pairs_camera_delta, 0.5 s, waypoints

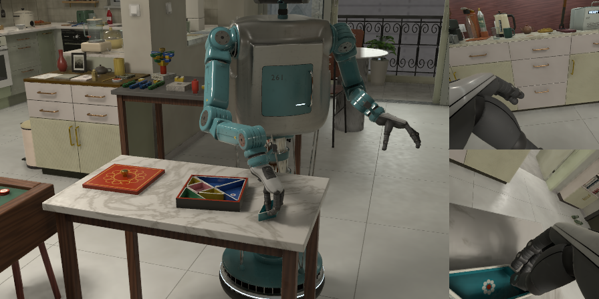R 137 179 1458, -4 91 41, 49 37 -79, 2, tips 15 37 125, 24 54 126, 6 53 126. L 637 -14 1772, 6 94 -34, -99 11 12, 96, tips 15 12 123, 21 -106 124, 4 -106 125. Base. Camera 668, -1 -95 -32

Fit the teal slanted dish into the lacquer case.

R: position x=+0 y=-9 z=-3 grip=-1 thumb thumb_x=+2 thumb_y=+13 thumb_z=-5 index index_x=-1 index_y=-5 index_z=-3 middle middle_x=-1 middle_y=-6 middle_z=-3 | L: position x=+0 y=+0 z=+0
